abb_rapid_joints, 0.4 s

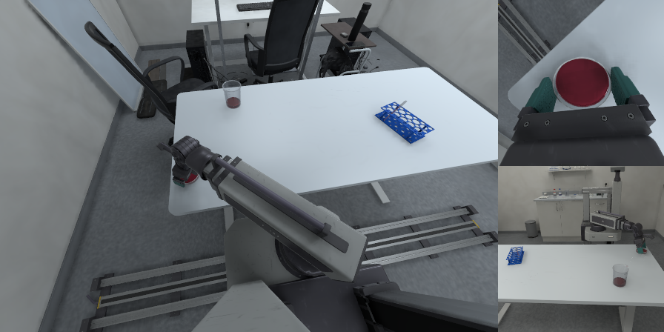R joints -45 8 8 6 -71 161, 372 353 774, 16 31 -94, 90 -44 0, 89. Torso joints 476. Base. Camera 22 159 1341, 51 -8 -85, -16 -99 0
MoveAbsJ [-45.3,8.3,8.3,6.4,-70.8,160.5], vmax, fine, tool0;
g_MoveTo 89.1;
Set_torso [475.6];
Set_base [0.0,0.0,0.0];

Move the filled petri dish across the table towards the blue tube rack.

g_MoveTo 86.5;
Set_torso [494.0];
Set_base [0.0,-0.1,0.0];
